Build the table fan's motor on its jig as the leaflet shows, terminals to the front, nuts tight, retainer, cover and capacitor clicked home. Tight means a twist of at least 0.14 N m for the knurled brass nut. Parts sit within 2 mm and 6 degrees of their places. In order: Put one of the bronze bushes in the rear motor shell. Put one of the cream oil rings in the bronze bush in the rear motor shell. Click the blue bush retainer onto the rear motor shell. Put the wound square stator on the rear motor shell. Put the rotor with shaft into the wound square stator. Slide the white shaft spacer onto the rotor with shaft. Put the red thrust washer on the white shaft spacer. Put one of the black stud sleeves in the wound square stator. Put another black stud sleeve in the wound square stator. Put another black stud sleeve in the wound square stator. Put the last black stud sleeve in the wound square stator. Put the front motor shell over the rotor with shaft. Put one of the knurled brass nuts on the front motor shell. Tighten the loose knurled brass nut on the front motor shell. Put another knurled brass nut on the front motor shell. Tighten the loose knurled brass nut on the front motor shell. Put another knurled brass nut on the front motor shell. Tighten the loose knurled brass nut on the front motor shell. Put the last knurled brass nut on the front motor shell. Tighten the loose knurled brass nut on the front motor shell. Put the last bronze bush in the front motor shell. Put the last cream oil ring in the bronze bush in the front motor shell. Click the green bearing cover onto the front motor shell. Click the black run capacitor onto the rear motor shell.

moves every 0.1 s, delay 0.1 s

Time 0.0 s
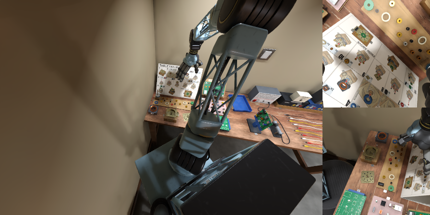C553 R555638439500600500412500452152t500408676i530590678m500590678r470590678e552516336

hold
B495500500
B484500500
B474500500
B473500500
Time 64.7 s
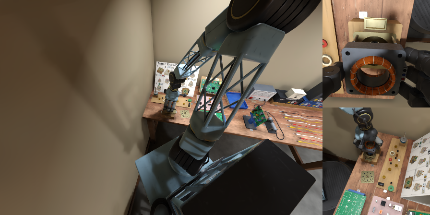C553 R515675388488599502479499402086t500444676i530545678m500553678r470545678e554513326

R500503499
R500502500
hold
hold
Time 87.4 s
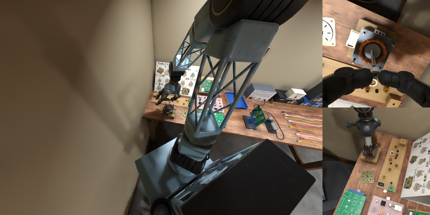C553 R516663390492600498401491486007t500483658i530605672m500513660r470600674e538506316

R500505501
R500505500
R501505500
R501505500
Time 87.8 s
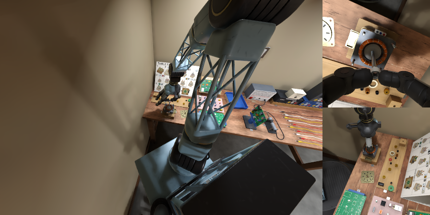C553 R516665390492600498401491486007t500483658i530605672m500513660r470600674e539507319

R500505500
R500505500
R500505500
hold
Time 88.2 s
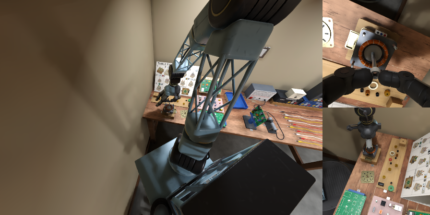C553 R516667390492600498401491486007t500483658i530605672m500513660r470600674e540508321

R500502500
hold
R500500500
hold
R500504500
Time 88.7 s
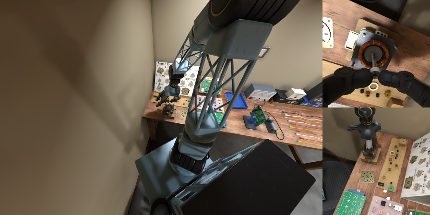C553 R516668390492600498401491486007t500483658i530605672m500513660r470600674e540508322

R500512499
R499520498
R499525498
R500525499
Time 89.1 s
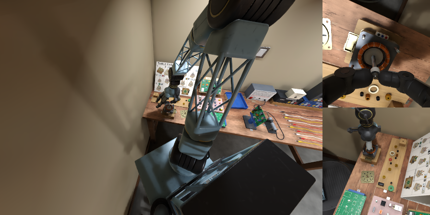C553 R516672390492600498401491486007t500483658i530605672m500513660r470600674e541510326

R500522499
R500517499
R500512499
R500507500
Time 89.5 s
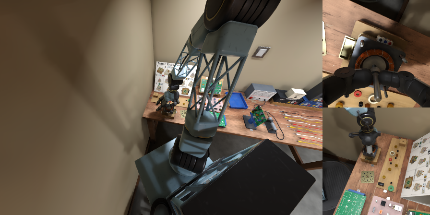C553 R516682389492600498401491486007t500483658i530605672m500513660r470600674e542514334

R500503500
hold
hold
Rt500503499i500505497m500496498
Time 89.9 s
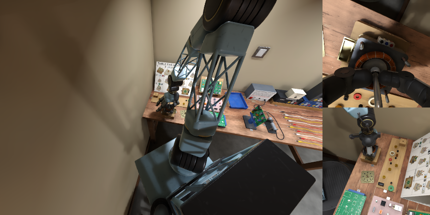C553 R516684389492600498401491486007t500483658i530605672m500513660r470600674e542515336

Rt500501500i500502499m500499500
Rt500499500i500499500m500501500
Ri500498501
Rt500498500m500501500
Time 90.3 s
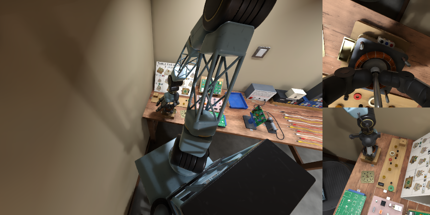C553 R516684389492600498401491486007t500483658i530606672m500513660r470600674e542515336

Rt500498500i500497502m500502500
Rt500496500i500505497m500505500r500508495
Rt500498500i500514491m500504500r500515490
Ri500512492r500516490
Ri500509493r500512492
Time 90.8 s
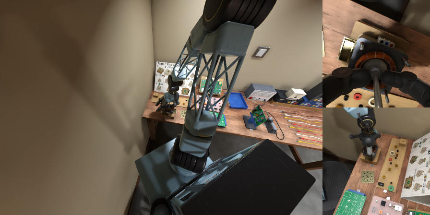C553 R516684389492600498401491486014t500480658i530609670m500517660r470607670e542515336

R500498501i500507494r500507495
R501488507500501500500r500504497
R502479514500503500500i500505496r500504497
R503482525502511500500i500504497r500504497
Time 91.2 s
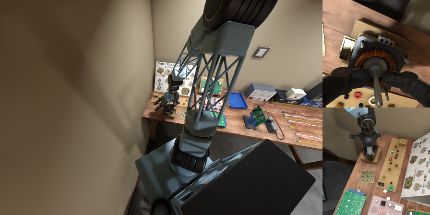C553 R516682390492600498401491487015t500480658i530619661m500518660r470619662e542514335

R504491535503520499500i500503497r500504497
R505496543503524498500i500502498
R506497547503525498500i500502498
R506501546504525498500i500505496
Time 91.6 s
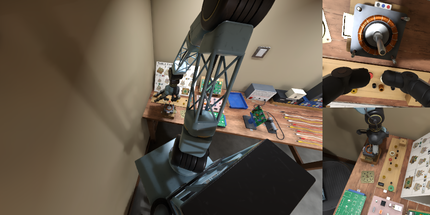C553 R518677404493600503401493511015t500479658i530621660m500518660r470624657e539514336

R505509541504524498500
R503524530503515498500i500502498r500501499
R502538518
R502545507
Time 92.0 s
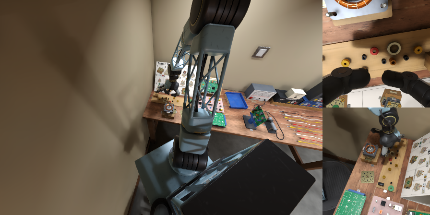C553 R520681421498600509409494541015t500479658i530625657m500518660r470624658e534519347

R501543502
R500535499
R499526499
R500513499
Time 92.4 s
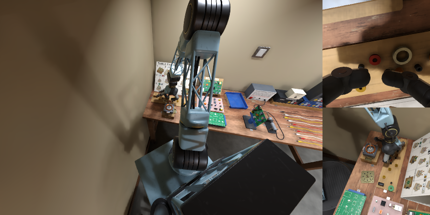C553 R520698423498600509409494541015t500479658i530624657m500518660r470623658e533529360

R500504499
hold
hold
R500506500t500499500m500502500
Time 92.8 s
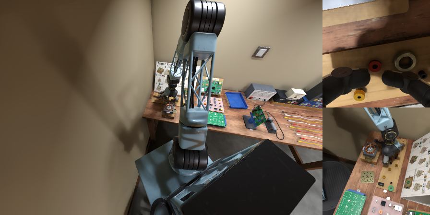C553 R520701423498600510409494541015t500479658i530624657m500518660r470623658e532531362

R500511500500501500500t500498500
R500513500
R499509500
R500505499
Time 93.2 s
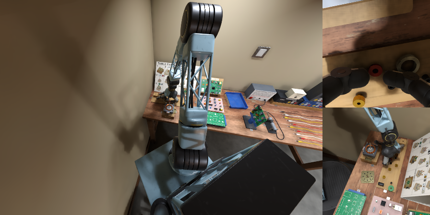C553 R520705423498600509409494542018t500478658i530624657m500520661r470623658e531533365

hold
hold
R500500500
Rt500503500m500498500
Rt500506500m500494500
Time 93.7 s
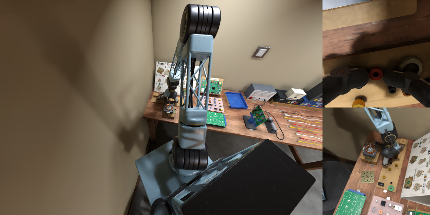C553 R520706423498600510409494542019t500478658i530624657m500520660r470623658e531534366

hold
Rt500505500m500494500
Rt500500499m500497498
Rt500502497i500496503m500494496r500499501
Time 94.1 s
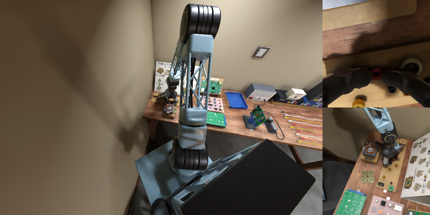C553 R520706423498600510409494542012t500481659i530624657m500517662r470623658e531534366

R500498500i500493506r500495505
R500483498t500504498i500492506m500494497r500492507
R499467494i500492506r500492507
R498457484500499500500i500492506r500492506
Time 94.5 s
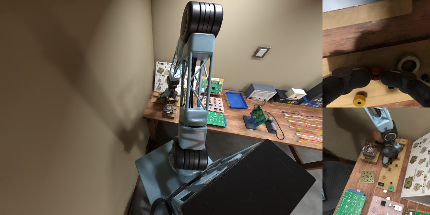C553 R520702422498600510409494542013t500480658i530617663m500516660r470617663e532532363

R496457474t500504498i500492505r500495504
R496459467499499500500i500492505
R495461464499498500500i500492505
R496462463i500493504r500501499
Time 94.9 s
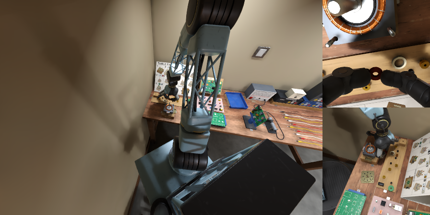C553 R519684411498600510409494540013t500480658i530608669m500516661r470610669e532519346

R496462463500498500500i500494504
R496464464
R496467468499499500500
R496476475498499501500
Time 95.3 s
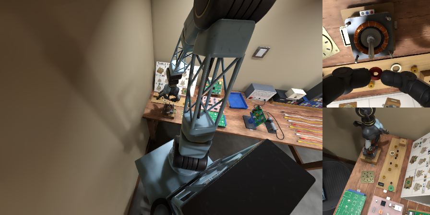C553 R517668396498599511408494538013t500480658i530601674m500516661r470607671e531508323

R497485482
R499494491499499500500
hold
hold
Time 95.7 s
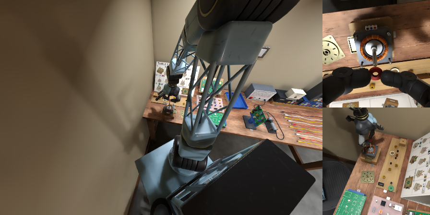C553 R516663390498600510407494537013t500480658i530601674m500516661r470607671e530505311

hold
hold
R500502500
R500504501500501500500
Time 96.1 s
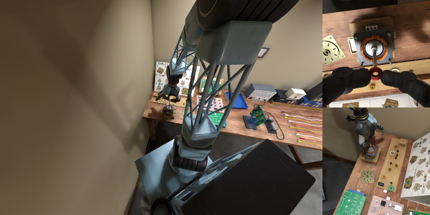C553 R516663390498600509407494537013t500480658i530601674m500516661r470607671e530505311

R499506501
R499506501
R500506500
R501506500
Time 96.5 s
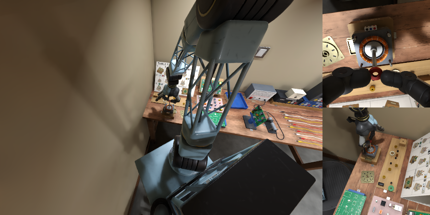C553 R516665390498600509407495537013t500480658i530601674m500516661r470607671e530505313

R500506500
R500506500
R500505500
R500505500
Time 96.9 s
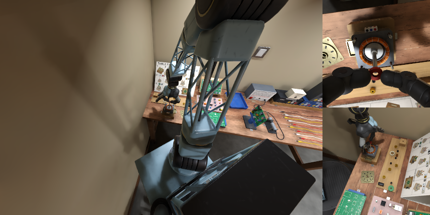C553 R516668390498600509407495537013t500480658i530601674m500516661r470607671e531506316

R499504500
hold
R500501500
hold
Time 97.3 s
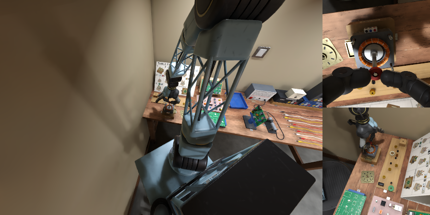C553 R516669390498600509407494537013t500480658i530601674m500516661r470607671e531506318

hold
R500507499
R500515498
R500521499
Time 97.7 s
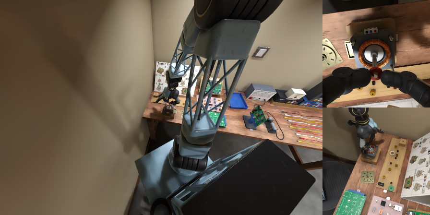C553 R516671390498600509407495537013t500480658i530601674m500516661r470607671e531507319

R499522499
R499520499
R500517499
R501512499
